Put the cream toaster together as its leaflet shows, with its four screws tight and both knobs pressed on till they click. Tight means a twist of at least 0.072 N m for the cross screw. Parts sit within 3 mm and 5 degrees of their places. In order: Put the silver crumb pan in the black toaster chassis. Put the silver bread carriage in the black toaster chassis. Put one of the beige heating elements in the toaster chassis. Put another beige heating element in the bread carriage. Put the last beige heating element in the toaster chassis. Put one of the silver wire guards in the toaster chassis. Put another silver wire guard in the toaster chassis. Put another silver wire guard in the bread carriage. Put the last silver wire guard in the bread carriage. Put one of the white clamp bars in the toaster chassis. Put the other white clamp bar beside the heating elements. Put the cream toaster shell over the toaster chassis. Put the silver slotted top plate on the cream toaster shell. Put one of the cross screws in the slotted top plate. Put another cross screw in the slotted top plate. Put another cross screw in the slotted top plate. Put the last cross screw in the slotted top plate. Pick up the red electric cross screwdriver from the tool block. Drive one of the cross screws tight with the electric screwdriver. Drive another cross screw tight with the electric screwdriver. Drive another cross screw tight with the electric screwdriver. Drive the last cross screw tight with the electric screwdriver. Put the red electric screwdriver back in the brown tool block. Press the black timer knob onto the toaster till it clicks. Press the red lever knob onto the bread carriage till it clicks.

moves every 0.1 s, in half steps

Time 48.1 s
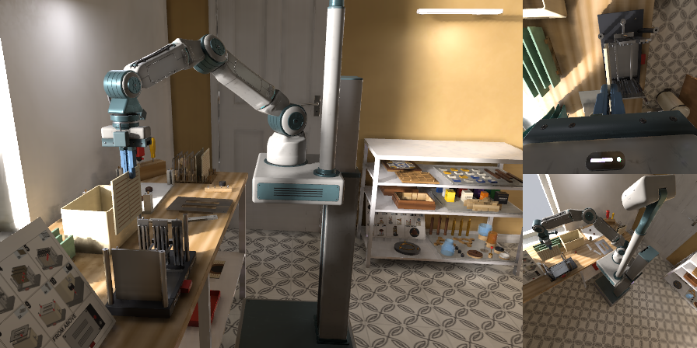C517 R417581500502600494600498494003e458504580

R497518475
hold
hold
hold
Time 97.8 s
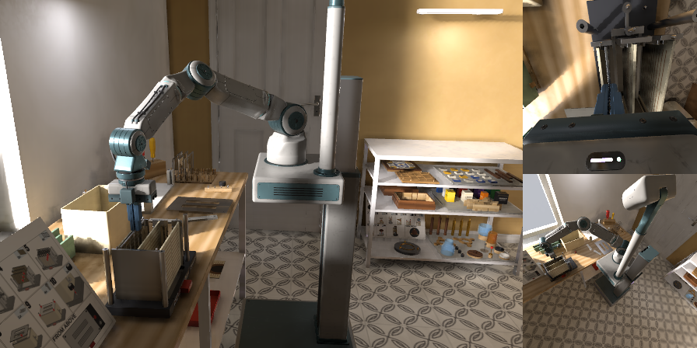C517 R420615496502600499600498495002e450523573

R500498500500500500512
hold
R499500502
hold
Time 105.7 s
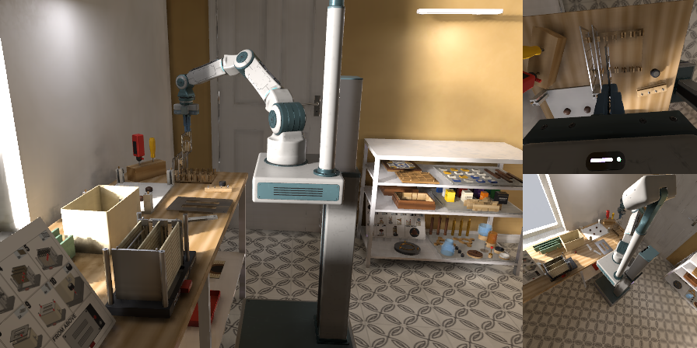C517 R409595733499600500600501493002e485514696

R519480370497500501500
R519492365e531430463
R519494365
R518492364
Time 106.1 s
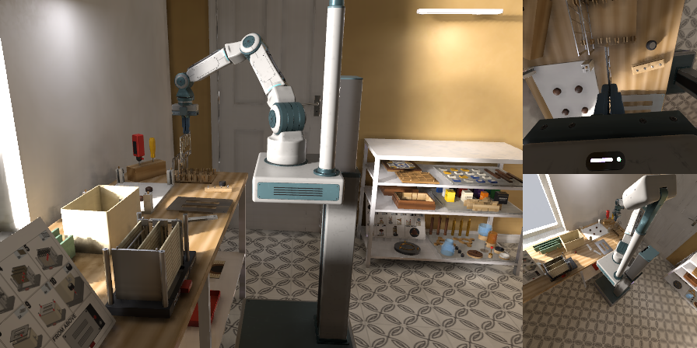C517 R413593710499600499600501493002e491498688

R516492363496498500500
R518492364
R519492365
R519490365e504458446
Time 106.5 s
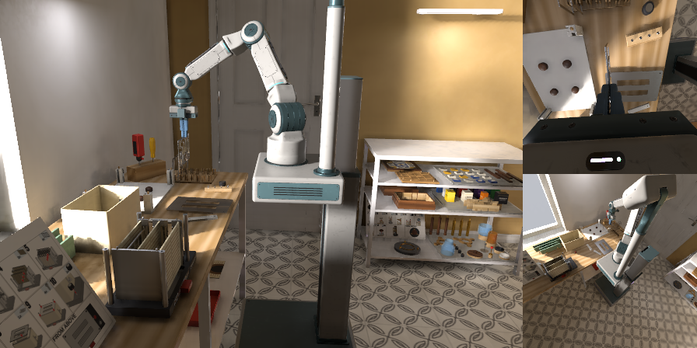C517 R416591682499600498600501494002e493487676

R518490364e501464446
R516492368
R517492366
R517492366497500501500
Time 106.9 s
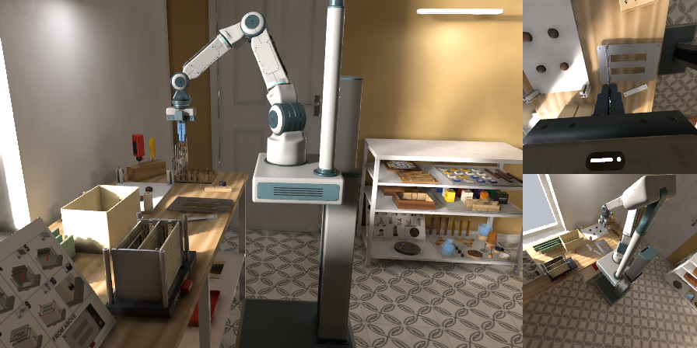C517 R420589654499600497600500494002e492480664

R518490367
R518490367
R518492367498500499500
R518492364
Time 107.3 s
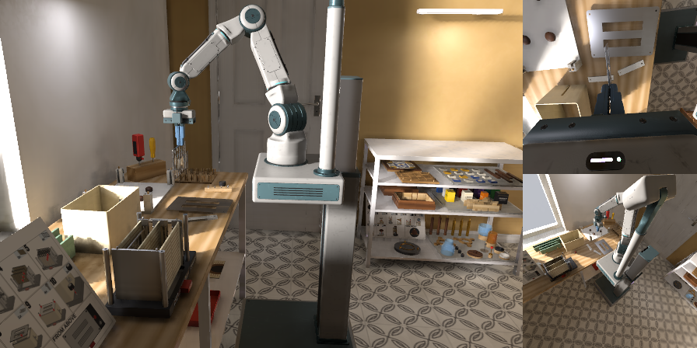C517 R424587624500600497600500494002e490475652

R518492367e481494455
R518490367497500501500
R518490367
R517490366497498501500
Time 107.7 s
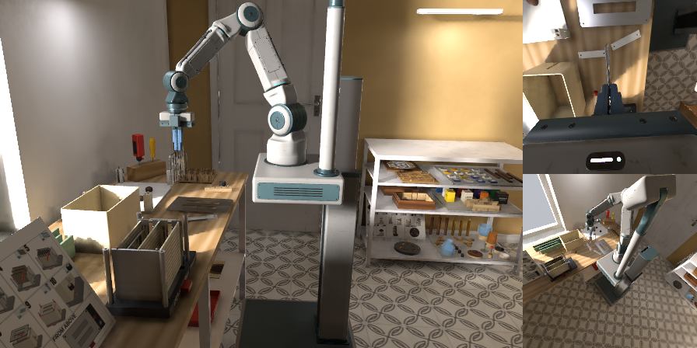C517 R428586600500600496600500493002e486474642

R517492366
R517492366
R518492367497500501500
R518492367
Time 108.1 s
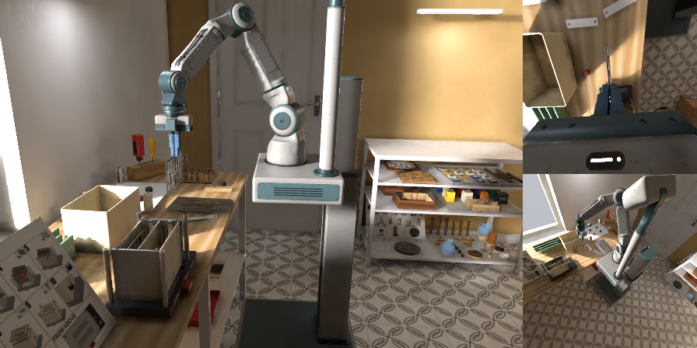C517 R432584569500600495600500494002e479476630

R518492367
R517492366497500501500
R517492366
R518490367
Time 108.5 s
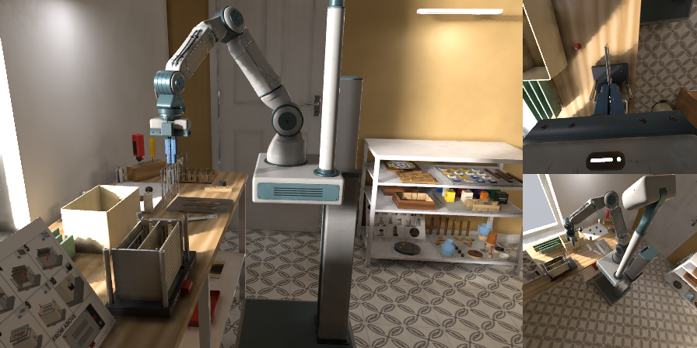C517 R435582542500600495600500494002e471480616

R518490367498500499500e461538423
R519492365
R517494366497500501500
R518494367
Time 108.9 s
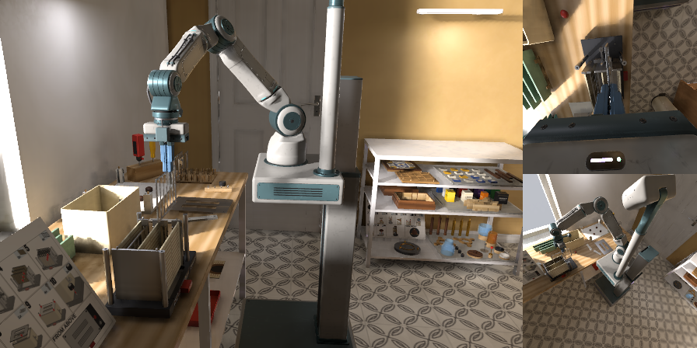C517 R439581514500600494600499494002e464489598

R517496376
R512512406497500501500
R508524439
R503518473
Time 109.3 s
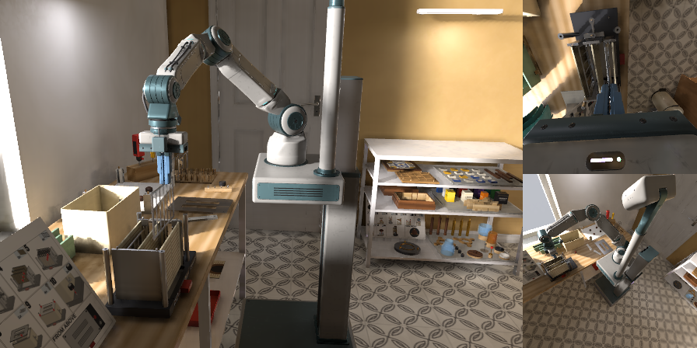C517 R441584497500600493600499494002e462497583

hold
R500500500
hold
hold
